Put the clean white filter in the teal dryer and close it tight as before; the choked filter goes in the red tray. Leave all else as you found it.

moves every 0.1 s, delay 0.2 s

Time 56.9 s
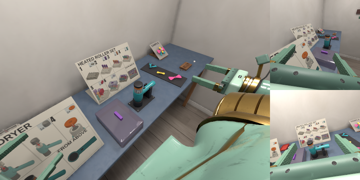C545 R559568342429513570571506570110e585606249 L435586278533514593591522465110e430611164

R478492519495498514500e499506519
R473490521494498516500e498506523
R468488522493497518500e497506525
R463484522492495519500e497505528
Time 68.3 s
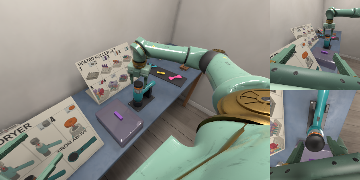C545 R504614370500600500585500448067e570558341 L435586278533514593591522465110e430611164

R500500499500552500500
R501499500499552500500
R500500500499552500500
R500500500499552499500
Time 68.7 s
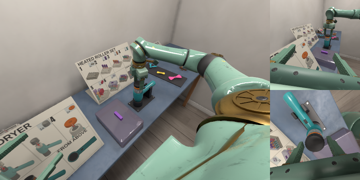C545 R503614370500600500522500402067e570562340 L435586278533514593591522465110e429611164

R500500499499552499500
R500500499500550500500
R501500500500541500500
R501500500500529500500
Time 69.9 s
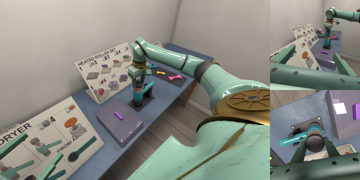C545 R503614370500600500424500435050e569567338 L435586278533514593591522465110e430611164

R501499500500488500490
R501499500501477500500
R500499500501463500500
R500499500501452500500
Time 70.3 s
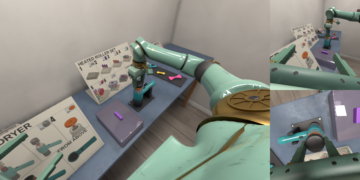C545 R504614370500600500437500422050e569566339 L435586278533514593591522465110e430611164

R500499500501449500500
R500499500501448500500
R500499500501448501500
R500499500501448501500
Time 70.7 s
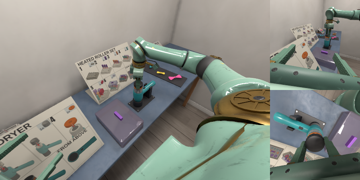C545 R504614370501600499509499400050e569562340 L435586278533514593591522465110e430611164

R500499500501448501500
R499499500501448501500
R499499500502448501500
R499499500502448502500
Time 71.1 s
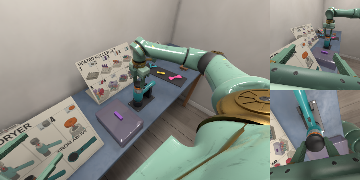C545 R504614370501600499578499438050e569558341 L435586278533514593591522465110e430611164

R499499500501448502500
R499500500501448502500
R499500500501448502500
R499500500500448502500
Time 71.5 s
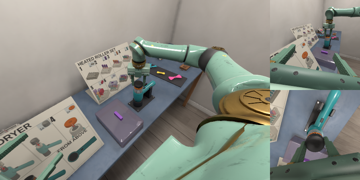C545 R504614370502600500599498513050e569555342 L435586278533514593591522465110e429611164

R499500500500448502500
R499500500500448502500
R500500500499448502500
R500500500499448502500
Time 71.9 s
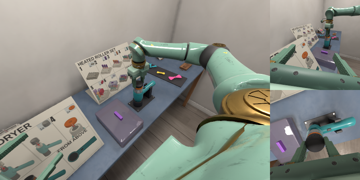C545 R504614370502600501559498581050e569552342 L435586278533514593591522465110e429611164

R500500500499448502500
R500500500499448501500
R500500500499448500500
R500500500499448500500
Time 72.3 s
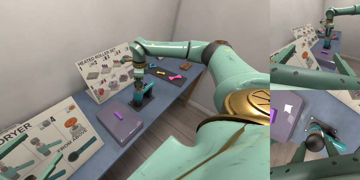C545 R503614370500600501483499598050e570550342 L435586278533514593591522465110e429611164

R500500501499448500500
R500500501500448500500
R500500501500448500500
R500500501500447500500
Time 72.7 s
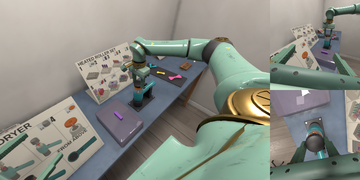C545 R504614370500600500417500556050e570548343 L435586278533514593591522465110e429611164

R499500501501448501500
R499500501501450501500
R499500501501459501500
R499500501501471501517
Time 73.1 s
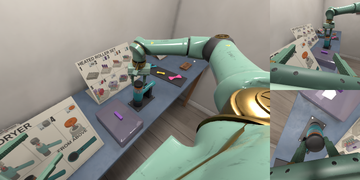C545 R504613370501600500402501480050e569546343 L435586278533514593591522465110e429611164

R499500501500484501500
hold
hold
R500500499
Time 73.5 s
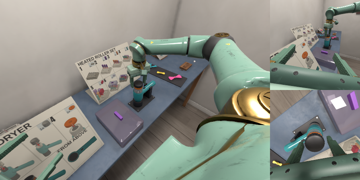C545 R504614370501600499412500453067e569545343 L435586278533514593591522465110e430611164

hold
hold
hold
R500499500500511500500
R500499500500524500500
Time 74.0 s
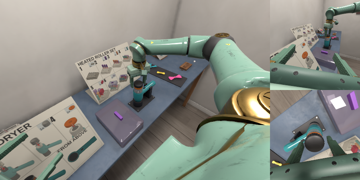C545 R503614370500600500411500454067e569545343 L435586278533514593591522465110e430611164

R501500499500537500500
R501500499500547500500
R500499500500551500500
R500499500499552500500
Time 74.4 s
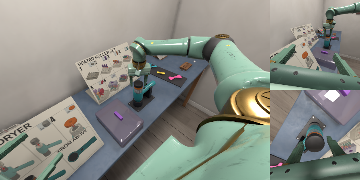C545 R504614370500600500400500505067e570546343 L435586278533514593591522465110e429611164

R500500500499552500500
R500500500500552500500
R500499500500552500500
R500499499499552500500
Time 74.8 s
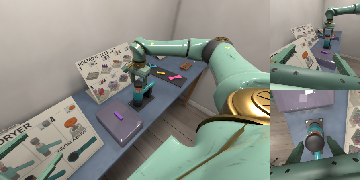C545 R503614370500600500435500576067e570549342 L435586278533514593591522465110e430611164

R500500499499552500500
R500500500500552500500
R501500500500552500500
R501499500500552500500
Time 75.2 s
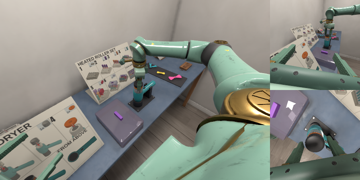C545 R503614370500600500510500600067e570551342 L435586278533514593591522465110e430611164

R500499499500552500500
R500500499499552499500
R500500500499553500500
R500500500500552500500
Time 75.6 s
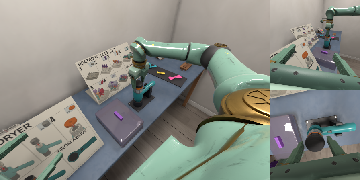C545 R503613370500600500579500562067e570554342 L435586278533514593591522465110e429611164

R501500499500552500500
R501499500499552500500
R500499500499552500500
R500500500499552499500
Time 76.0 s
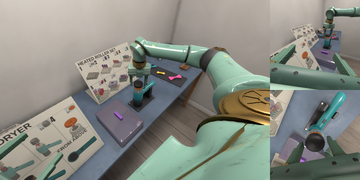C545 R504613370499600500599501486067e570557341 L435586278533514593591522465110e429611164

R500500499499552499500
R500500499500552500500
R500500500500552500500
R501499500499552500500
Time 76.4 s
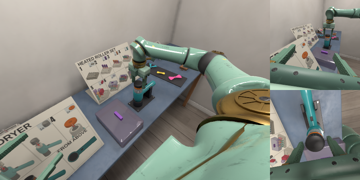C545 R503613370500600500558500419067e570560340 L435586278533514593591522465110e430611164

R501499500499552499500
R500500499499552499500
R500500499500552500500
R500500500500550500500
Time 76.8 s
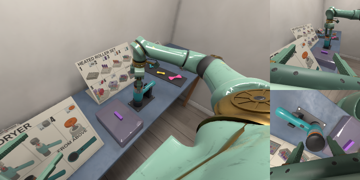C545 R503613370500600500481500402067e569563339 L435586278533514593591522465110e429611164

R500500500499541500500
R500500499499529500500
R500500499500515500500
hold
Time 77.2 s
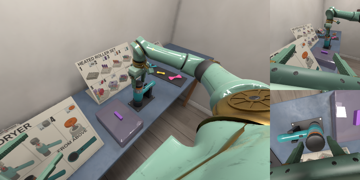C545 R503613370500600500427500431067e568567338 L435586278533514593591522465110e430611164

hold
R500499500500499500460
R501499500500500500460
R501500500500500500460
